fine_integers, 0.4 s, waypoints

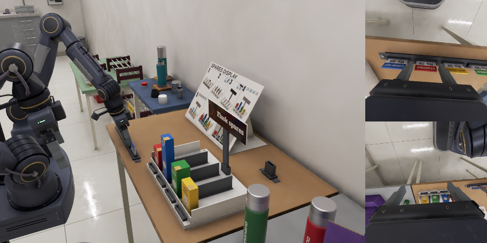R 164 -381 293, 20 0 -98, 0 100 0, 110. L 417 83 45, 21 0 -98, 0 100 0, 67. Base. Camera 181 -1093 667, 35 83 -43, 92 -40 -3
16435,-38061,29306,-11,29353,60,11000,41721,8325,4456,47,29278,-19,6668,0,0,0

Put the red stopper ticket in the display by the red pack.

16461,-38094,29285,4,29401,13,11000,41713,8342,4476,48,29284,-20,5268,18,-7,-1
